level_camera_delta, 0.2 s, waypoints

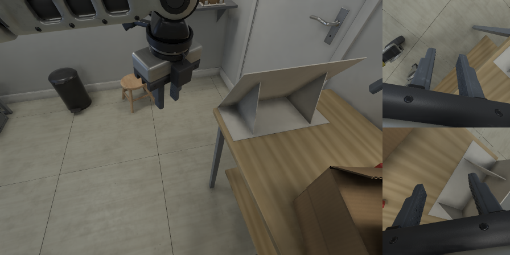R 366 215 261, -30 93 21, -81 -37 46, 60. L -52 258 311, -14 98 16, 74 0 67, 30. Base. Head 0 49. Camera 562, 0 75 66, 100 0 0

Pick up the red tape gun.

R547507490491528506500 L500500500 B500500500
